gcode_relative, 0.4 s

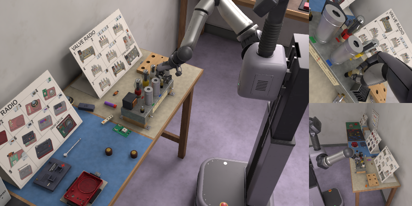R 474 -78 132, 0 0 -100, 99 -15 0, 4, tips 14 28 104, 13 52 105, 5 37 61, -8 35 54. Base. Camera 311 1227 1289, 11 -70 -71, -99 -16 1

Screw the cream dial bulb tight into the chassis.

G91 G1 X0.0 Y0.0 Z0.0 A0.0 B0.0 C0.0 S7.4
M100 (thumb) -11.7 1.2 0.0
M100 (index) 10.3 -1.2 0.0
